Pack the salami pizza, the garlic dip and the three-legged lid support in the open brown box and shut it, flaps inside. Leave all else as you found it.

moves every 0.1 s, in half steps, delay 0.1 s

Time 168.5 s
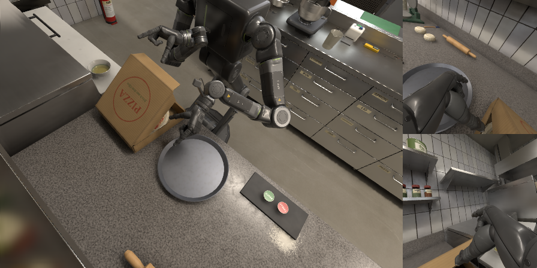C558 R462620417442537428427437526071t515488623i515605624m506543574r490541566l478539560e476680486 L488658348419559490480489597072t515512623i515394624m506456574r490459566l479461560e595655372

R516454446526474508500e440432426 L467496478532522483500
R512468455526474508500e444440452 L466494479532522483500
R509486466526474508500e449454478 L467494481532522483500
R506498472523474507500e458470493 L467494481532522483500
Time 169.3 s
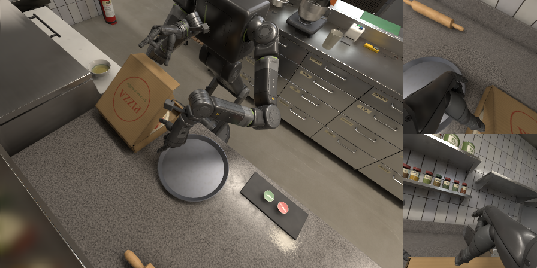C558 R467615401463557427434428478071t515488623i515605624m506543574r490541566l478539560e458663471 L476657341439569540501450587072t515512623i515394624m506456574r490459566l479461560e577644363

R503512479523472507500e468480508 L456502485530520484500
R505512478523472507500 L445506491530520484500
R505512478523472507500 L434516503523516488500
R505512478523472507500 L425524516515510493500
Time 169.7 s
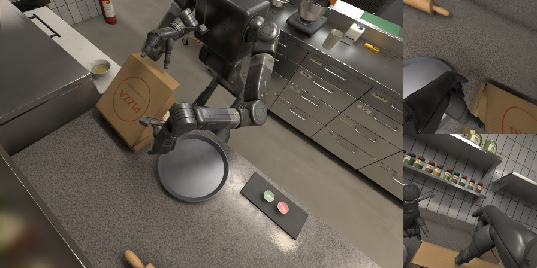C558 R469618396474569432445432452071t515488623i515605624m506543574r490541566l478539560e451659473 L465659339455563563507432573072t515512623i515394624m506456574r490459566l479461560e556636362

R505510481523474507500 L422532527
R506508482520476506500e469470503 L423530531
R505506485517480504500e463466504 L429530530
R503506489512484504500e466470507 L439526526
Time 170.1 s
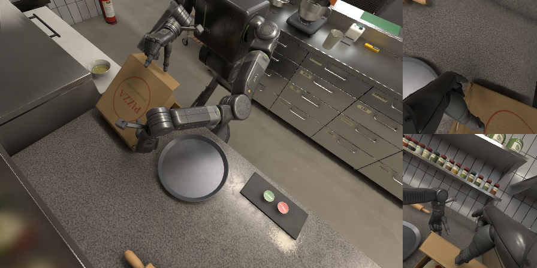C558 R470621392482577439457438435071t515488623i515605624m506543574r490541566l478539560e445654474 L450665344457561566508430571072t515512623i515394624m506456574r490459566l479461560e542635366

R501504494508490502500e482484504 L462516519
L485504509
hold
L503498501500500500500
